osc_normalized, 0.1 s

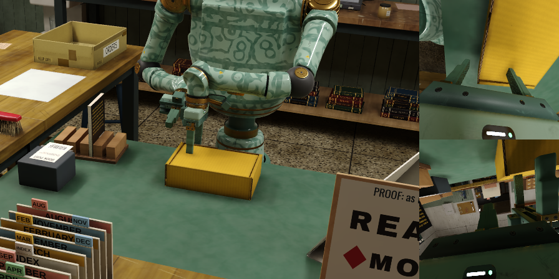R 419 -140 127, 98 3 -21, -4 100 -4, 0. L 433 -57 75, 11 0 -99, 99 1 11, 82. Base. Camera 2016 378 839, -88 -22 -41, -26 96 5

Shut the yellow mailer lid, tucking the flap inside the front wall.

[0.034, -0.093, 0.070, -0.118, 0.010, 0.062, 1.00, 0.005, 0.032, 0.074, -0.010, 0.029, 0.000, -0.50, 0.000, 0.000, 0.000]
